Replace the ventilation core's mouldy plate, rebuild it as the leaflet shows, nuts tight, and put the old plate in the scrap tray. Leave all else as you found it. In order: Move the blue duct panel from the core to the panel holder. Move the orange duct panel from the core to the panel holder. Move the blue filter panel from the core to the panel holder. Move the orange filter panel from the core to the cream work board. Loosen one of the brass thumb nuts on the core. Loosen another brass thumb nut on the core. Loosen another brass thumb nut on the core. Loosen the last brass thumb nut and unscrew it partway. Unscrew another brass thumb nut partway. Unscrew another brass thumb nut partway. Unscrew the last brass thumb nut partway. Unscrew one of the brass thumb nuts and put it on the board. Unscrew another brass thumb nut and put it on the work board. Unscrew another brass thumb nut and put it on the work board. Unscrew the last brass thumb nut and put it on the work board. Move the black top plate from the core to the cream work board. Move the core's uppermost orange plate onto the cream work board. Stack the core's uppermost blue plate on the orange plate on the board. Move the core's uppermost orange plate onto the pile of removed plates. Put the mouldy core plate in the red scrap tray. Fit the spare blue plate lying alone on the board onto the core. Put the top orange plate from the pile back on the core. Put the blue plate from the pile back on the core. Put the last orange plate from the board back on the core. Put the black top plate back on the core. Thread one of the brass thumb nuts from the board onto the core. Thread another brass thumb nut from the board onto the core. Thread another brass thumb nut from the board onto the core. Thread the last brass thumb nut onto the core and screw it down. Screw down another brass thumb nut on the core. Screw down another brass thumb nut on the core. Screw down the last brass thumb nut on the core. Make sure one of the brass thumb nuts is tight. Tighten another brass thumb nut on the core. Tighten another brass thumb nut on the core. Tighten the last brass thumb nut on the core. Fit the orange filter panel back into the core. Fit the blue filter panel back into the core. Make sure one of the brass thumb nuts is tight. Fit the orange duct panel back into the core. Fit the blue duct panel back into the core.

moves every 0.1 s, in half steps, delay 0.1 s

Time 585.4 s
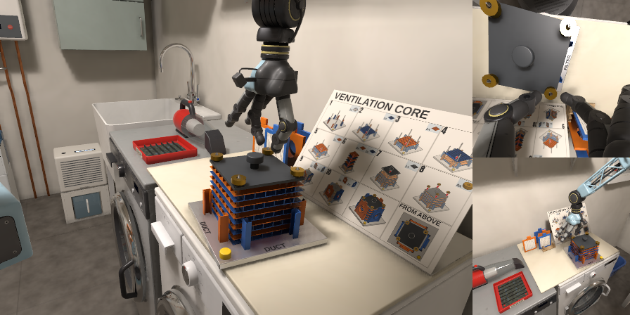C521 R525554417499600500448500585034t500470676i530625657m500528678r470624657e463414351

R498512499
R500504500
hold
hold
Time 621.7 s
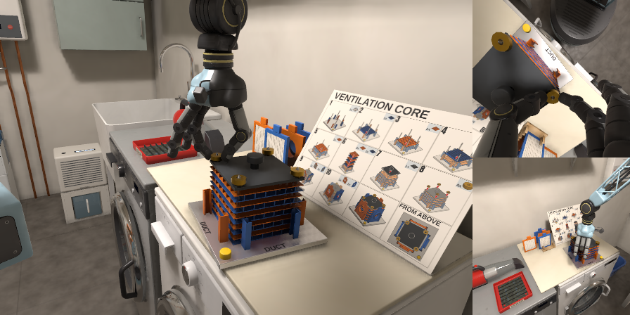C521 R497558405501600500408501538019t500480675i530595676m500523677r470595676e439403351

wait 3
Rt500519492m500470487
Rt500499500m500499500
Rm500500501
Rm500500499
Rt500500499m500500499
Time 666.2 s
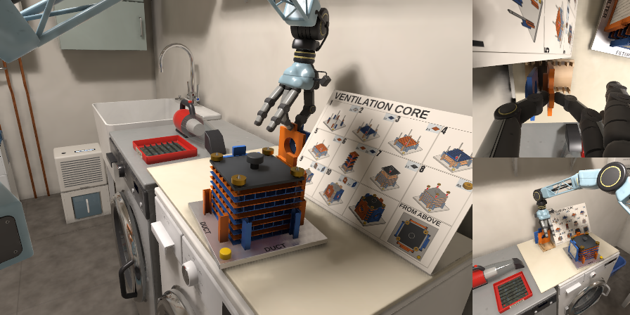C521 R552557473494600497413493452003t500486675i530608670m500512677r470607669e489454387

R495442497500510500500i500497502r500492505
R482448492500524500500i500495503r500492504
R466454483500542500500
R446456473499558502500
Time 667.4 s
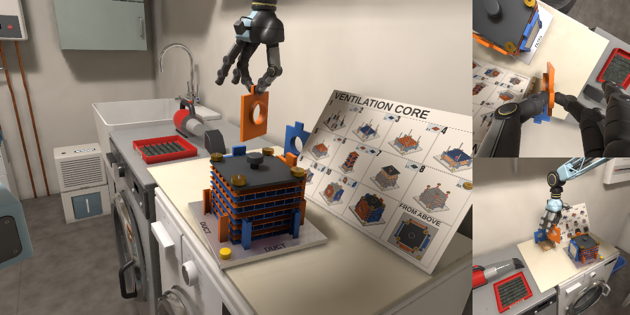C521 R518527451496600506431493572003t500486675i530601674m500512677r470595676e454414367

R439456418498586503500
R445460415498588503500
R451466409499588502500
R455474402499586502500
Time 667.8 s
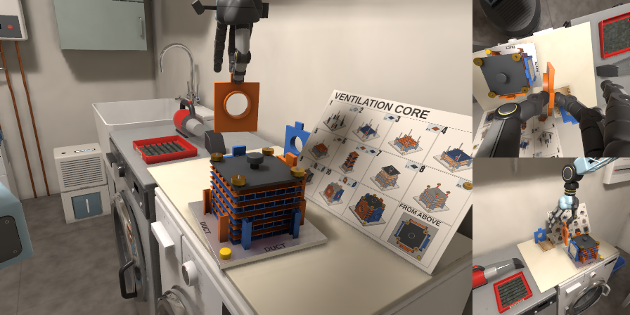C521 R505518433500600508489492599003t500486675i530600675m500512677r470595676e433402354

R461482399498586503500
R471490398498586503500
R478494397499584502500
R485500401499578502500
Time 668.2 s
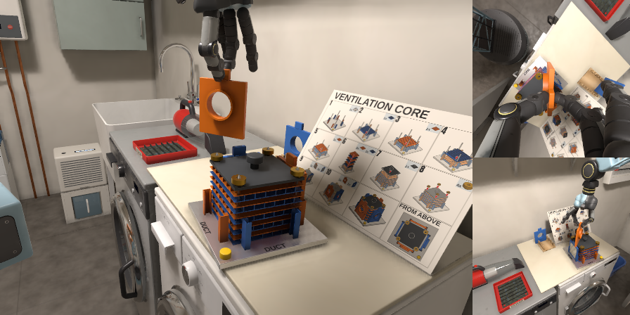C521 R498515411504600507551492585003t500486675i530600675m500512677r470595676e416397341

R488506412499570502500
R495516428497560501500
R499522442497550501500
R500530461499538502500
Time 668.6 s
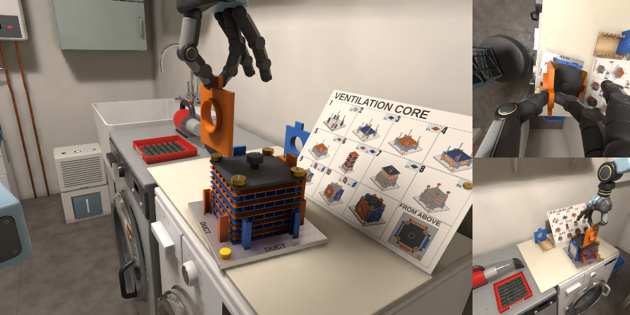C521 R496517393507600505586492550003t500486675i530600675m500512677r470595676e407395332

R500538479499526502500
R501552491497514501500
R501564498
R500566500
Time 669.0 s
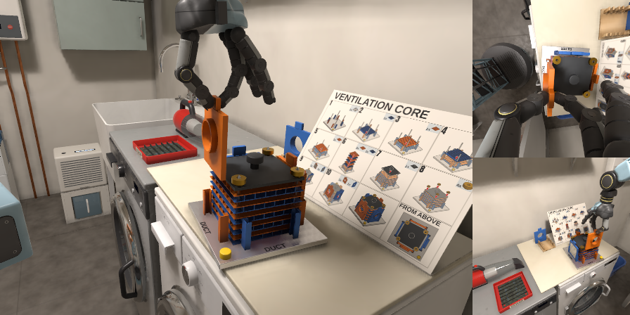C521 R496527389506600503594493535003t500486675i530600675m500512677r470595676e409395333

R500558500
R500546500501500498500
R500536500
R500520500
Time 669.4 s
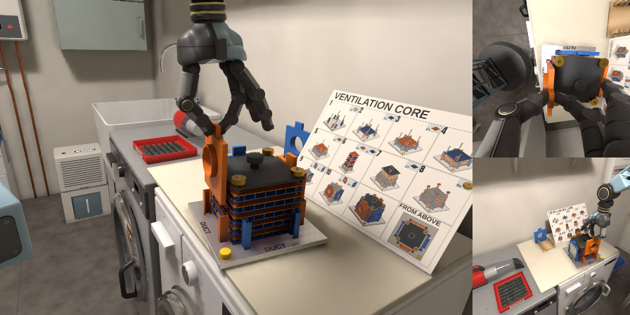C521 R496539389506600503593493535003t500486675i530600675m500512677r470595676e416396338

hold
hold
hold
R498502499
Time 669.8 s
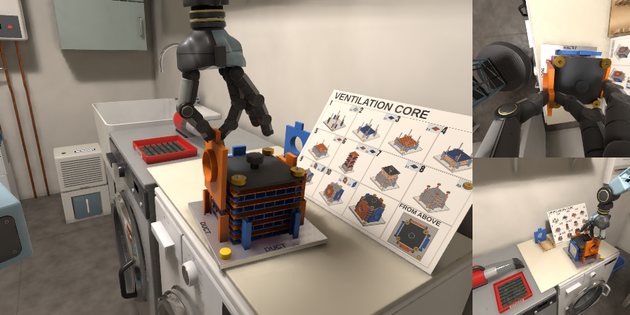C521 R496540389507600503593493535003t500486675i530600675m500512677r470595676e417397339

R498504499500498500500
R498508499
R500510500
R500510500
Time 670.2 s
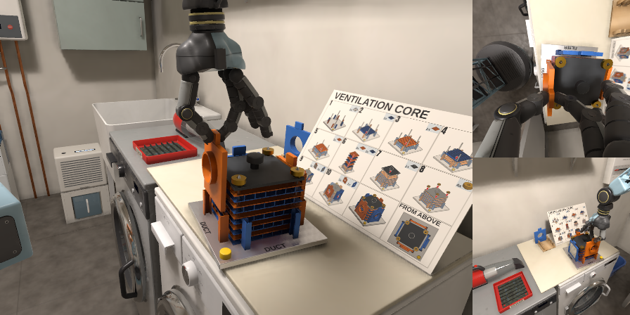C521 R496542389507600503593493536003t500486675i530600675m500512677r470595676e418397339

R500510500
R500510500
R500510500
R500510500
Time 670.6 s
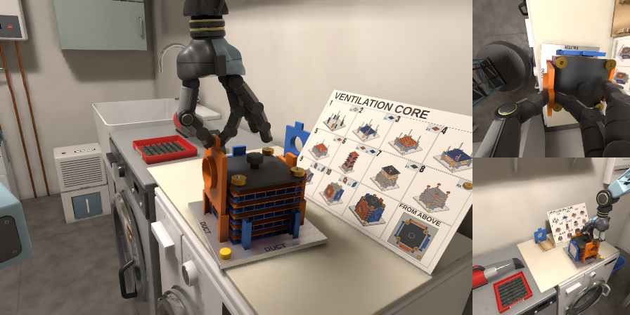C521 R496544389507600503593493536003t500486675i530600675m500512677r470595676e419397340

R500510500
R500510500
R500510500
hold
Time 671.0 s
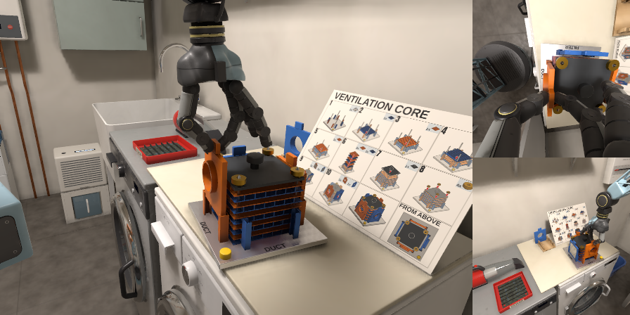C521 R496546389507600503593493536003t500486675i530600675m500512677r470595676e421397341

hold
hold
R500516500
R500532500
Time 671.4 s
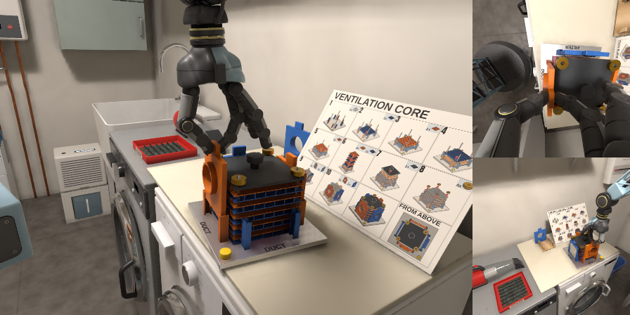C521 R496547389507600503593492536003t500486675i530600675m500512677r470595676e421397342

R500540500
R500538500
R498534499
R500526500
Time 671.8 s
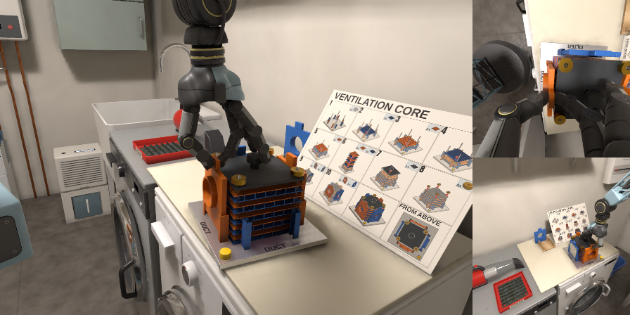C521 R496556389507600503593493536003t500486675i530600675m500512677r470595676e427399346

R500512500
R498502499
hold
hold
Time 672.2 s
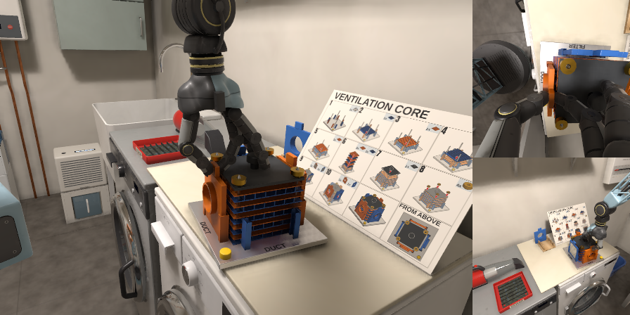C521 R496558389507600503593493536003t500486675i530600675m500512677r470595676e429400347

hold
Rt500516493i500499500m500475488
Rt500505498m500491497
Rt500499500i500501500m500500501
Ri500501500m500501500
hold
Rt500500499m500502500
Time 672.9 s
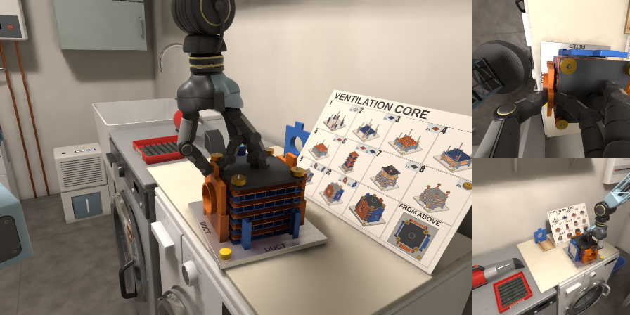C521 R496558389507600503593493536007t500483676i530600675m500513677r470595676e429400347

R502502501t500498499m500504500
Rt500497499m500505500
Rt500497500m500506501
Rt500497500m500507501
R501498498t500499500
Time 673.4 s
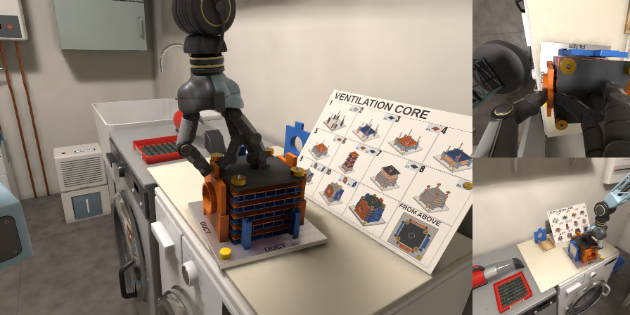C521 R496558389507600503593493536010t500481675i530600675m500514676r470595676e429400347

R501480498m500507502
R500462500500498500500t500501500
R501452503500494500500t500500501i500511493m500500501r500513493
R505456507500486500500i500518488r500519489
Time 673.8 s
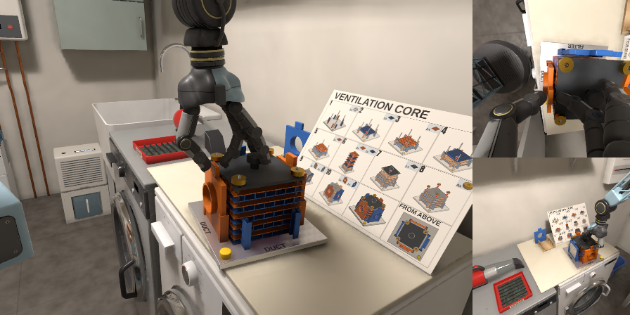C521 R496554389507600503593492536018t500479675i530600675m500521678r470595676e426399345

R516466523500472500500t500499501i500518487r500523486
R526476538498458499500i500514489r500517488
R540484558497442501500i500509493r500511492
R550488573499428502500i500506495r500505496
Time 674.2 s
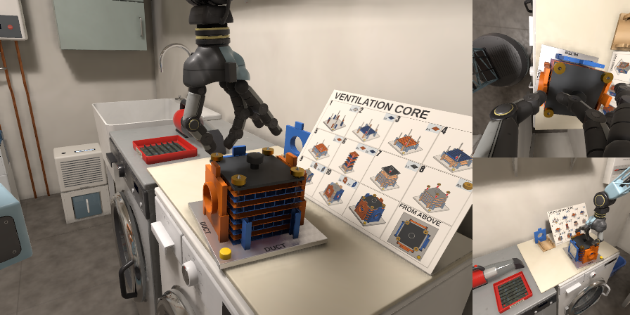C521 R499546394507600504584492554017t500479676i530618662m500520678r470619662e424398344

R558492584500420500500r500504496
R562494589501414498500
R564494590503412499500r500502498
R564494590502412501500r500503497
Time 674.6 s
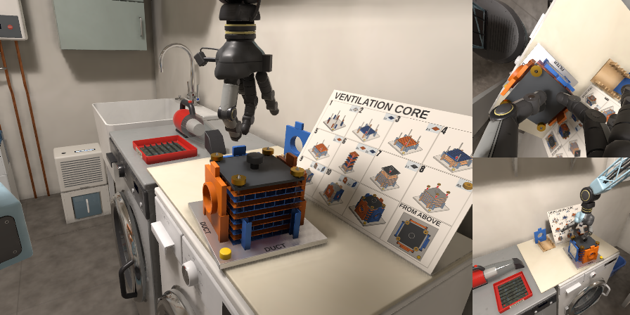C521 R510544411503600506540493591017t500479676i530624657m500520678r470621660e437403351

R564494590500412500500
R563496592501412498500r500505496
R563498592503412499500r500503497
R564498590503412499500r500504496
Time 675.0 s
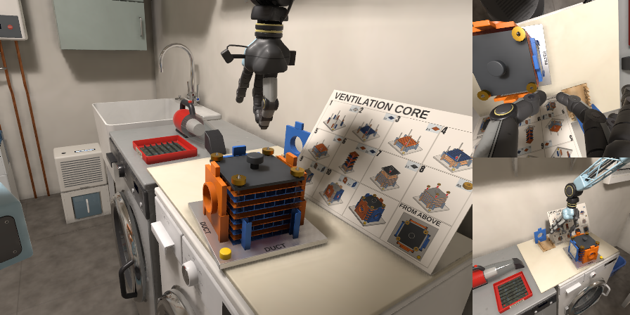C521 R524543431498600506475493597017t500479676i530624657m500520678r470621660e455411359

R563500592501412498500r500501499
R563500592501412498500r500501499
R563502592501412498500
R564502590503414499500
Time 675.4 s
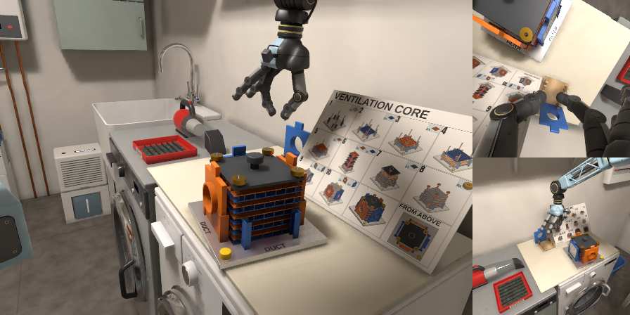C521 R537543450494600504421493560017t500479676i530624657m500520678r470625657e473426367

R560506588503416499500
R556510583501420498500
R548516576501428498500
R542520568502436497500
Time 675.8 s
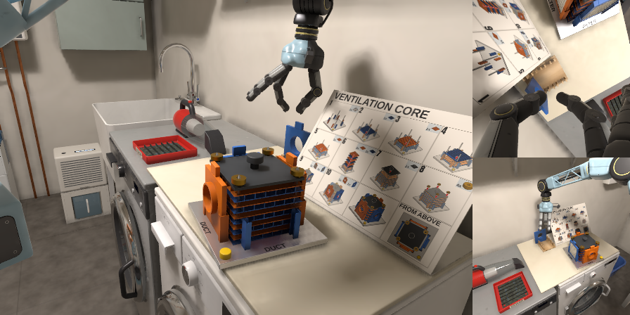C521 R550543469492600500400492502017t500479676i530624657m500520678r470625657e488446379

R535524555502444497500
R529526542499454497500
R516530528501468498500
R506528513501480498500
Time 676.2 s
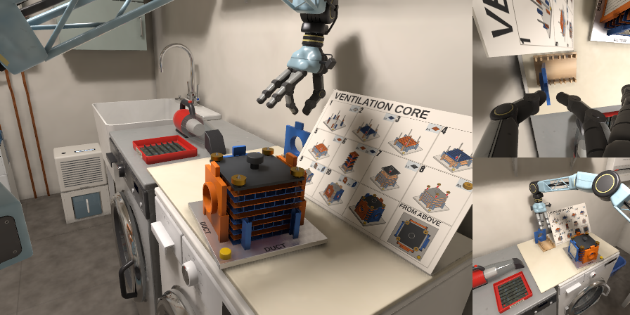C521 R558548481492600497409492460017t500479676i530624657m500520678r470625657e493465392

R501516503501490498500
hold
hold
hold
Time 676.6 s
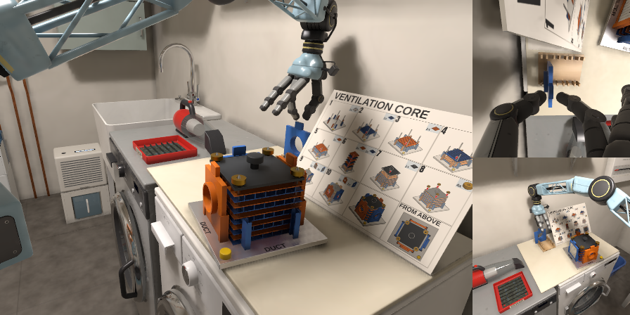C521 R559552483493600497413492451017t500479676i530624657m500520678r470625657e494469394

hold
hold
R497516498501498498500
R495532497499494497500
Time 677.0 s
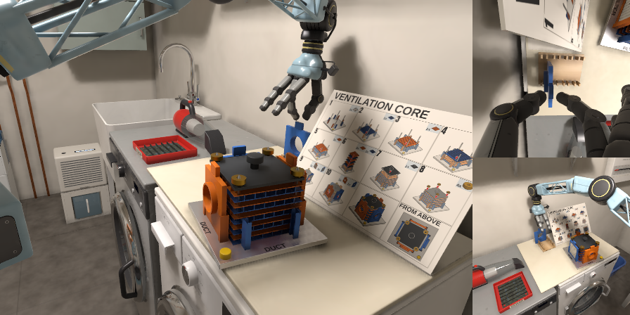C521 R559553483494600497413493451017t500479676i530624657m500520678r470625657e494468394

R497536498
R499528502
R498516499
hold
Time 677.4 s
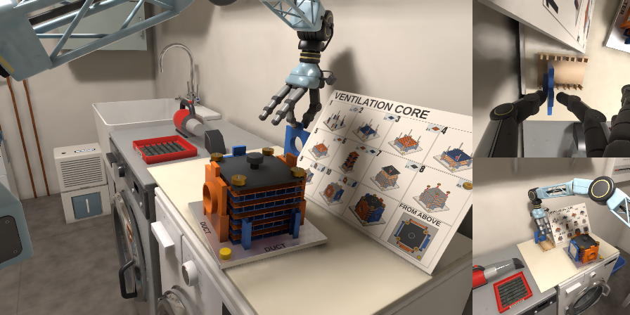C521 R558559482495600496414493449017t500479676i530624657m500520678r470625657e494469393

R500500500
hold
Rt500502500m500498500
Rt500505500m500495500
Rt500505500m500495500
Rt500505500m500495500
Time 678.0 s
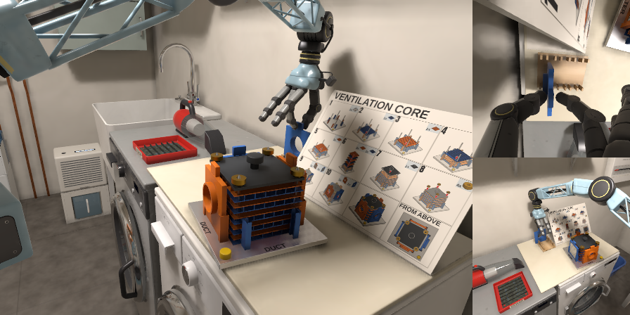C521 R558560482495600496414493449014t500480676i530624657m500518678r470625657e494469393

Rt500505500m500495500
Rt500501500m500498500
Rt500508497i500498502m500487495r500497503
Rt500516492i500494505m500475487r500493506
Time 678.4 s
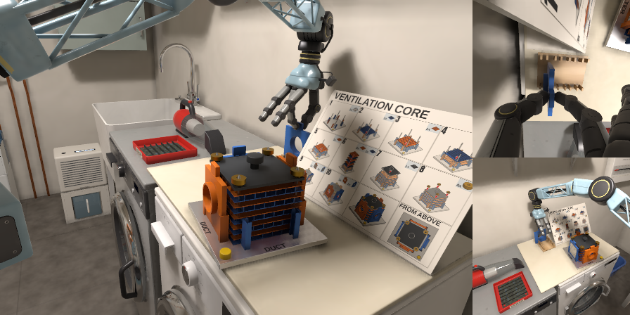C521 R558560482495600496414493449007t500484676i530624657m500514679r470625657e494469393

Rt500522489i500493506m500467481r500493506
Ri500492506r500492506
Rt500522489i500492506m500467482r500492506
Ri500492506r500492506
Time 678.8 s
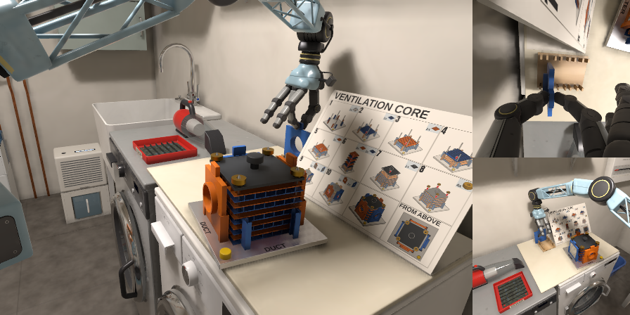C521 R558560482495600496414493449003t500486675i530616664m500512678r470616664e494469393

Ri500492505r500492505
Ri500492505r500492505
R500496500i500492505r500492505
R500478500i500492505r500492505
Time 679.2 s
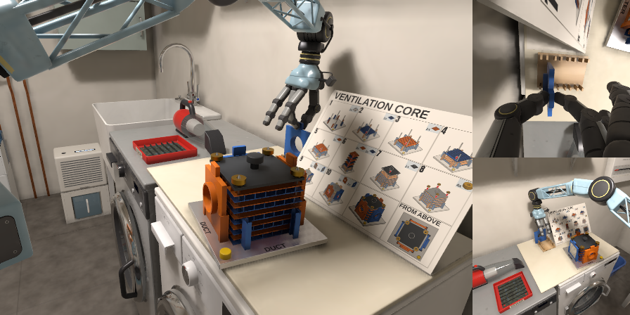C521 R558560482495600496414493449003t500486675i530607670m500512678r470606671e494469393

R498458499i500492504r500493504
R498444499500502500500
R497442498500504500500i500495502
R486448488499512502500
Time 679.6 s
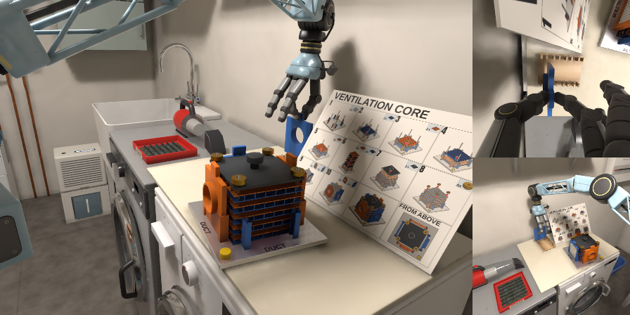C521 R558551482495600496414494450003t500486675i530598675m500512678r470599675e493466393

R473452475500520500500
R459452460500528500500
R447450448500534500500
R444450442499536502500
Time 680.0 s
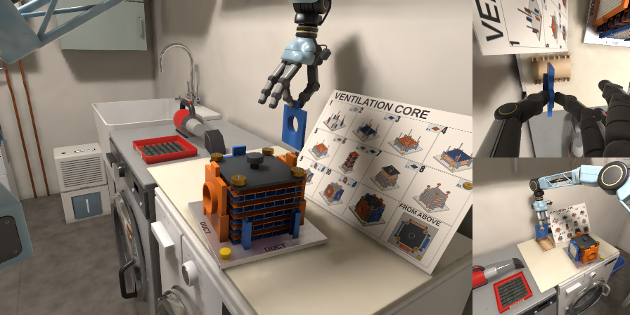C521 R551541476494600497407494465003t500486675i530596676m500512678r470599675e490454387

R442448436501538503500
R444450433501538503500
R446450429499538502500
R449452429499538502500
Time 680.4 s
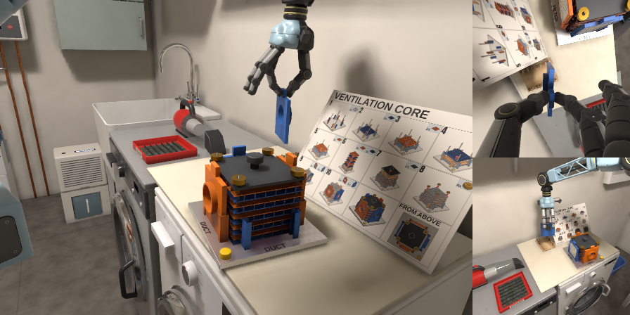C521 R539530462494600500400494492003t500486675i530596676m500512678r470599675e480434373

R453452426499538502500
R456452424499538502500
R458456420499538502500
R463464416501536503500
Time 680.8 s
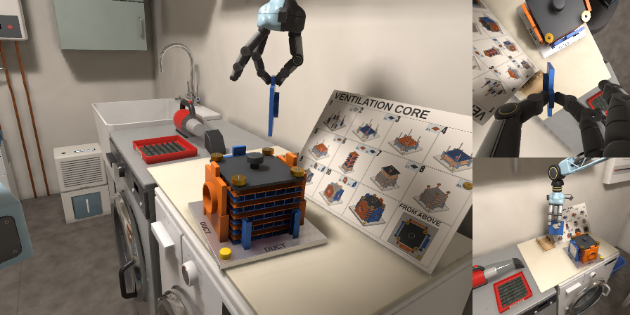C521 R529521446494600502402494521003t500486675i530596676m500512678r470599675e466418360

R469470410501536503500
R473478406499538502500
R475484407499538502500
R481490406499538502500
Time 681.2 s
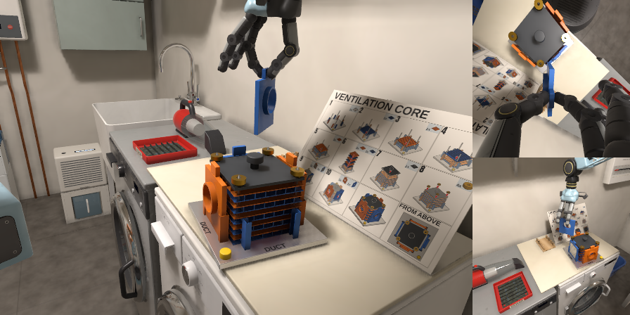C521 R523515427495600504412494547003t500486675i530596676m500512678r470599675e451407349

R488494401499538502500
R493498401499538502500
R499500402499538502500
R503502403499536502500
